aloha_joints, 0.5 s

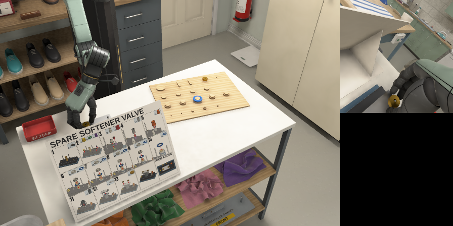R joints -34 34 90 -33 -102 51, 665 272 153, 0 1 -100, 87 -50 0, 28, tips 20 32 149, 31 80 150, 8 80 150, -13 48 80. Torso joints 631. Base. Camera 1536 791 1042, -73 -16 -66, -20 98 -1
[-0.592, 0.587, 1.563, -0.579, -1.782, 0.888, 0.25, 0.020, 0.032, 0.149, 0.031, 0.080, 0.150, 0.008, 0.080, 0.150, -0.013, 0.048, 0.080, 0.631, 0.000, 0.000, 0.000]

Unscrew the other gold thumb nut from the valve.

[-0.555, 0.544, 1.645, -0.460, -1.702, 0.644, 0.05, 0.021, 0.046, 0.146, 0.030, 0.072, 0.148, 0.008, 0.070, 0.148, -0.013, 0.049, 0.077, 0.631, 0.000, 0.000, 0.000]
